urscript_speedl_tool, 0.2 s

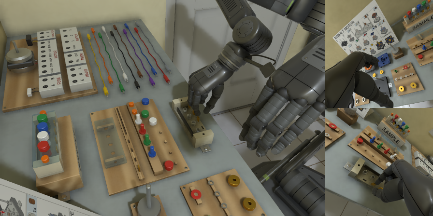R 117 469 507, -2 100 0, -95 -2 -32, 1, tips 15 35 125, 16 59 126, 7 43 74, -10 40 66, -22 39 59. L 178 277 275, 0 100 0, 86 0 51, 96, tips 15 12 123, 21 -106 124, 4 -106 125, -13 -107 122, -28 -104 102. Camera 517, 1 67 74, 100 -2 0

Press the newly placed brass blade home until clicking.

speedl(in_tool([-0.001, -0.008, 0.027, 0.07, 0.03, -0.09]), a=5) # right
rq_move(251) # right
set_thumb([0.000, 0.000, 0.000]) # right
set_index([0.000, 0.000, 0.000]) # right
set_middle([0.000, 0.000, 0.000]) # right
set_ring([0.000, 0.000, 0.000]) # right
set_little([0.000, 0.000, 0.000]) # right
speedl(in_tool([0.000, 0.000, 0.000, 0.00, 0.00, 0.00]), a=5) # left
rq_move(0) # left
set_thumb([0.000, 0.000, 0.000]) # left
set_index([0.000, 0.000, 0.000]) # left
set_middle([0.000, 0.000, 0.000]) # left
set_ring([0.000, 0.000, 0.000]) # left
set_little([0.000, 0.000, 0.000]) # left
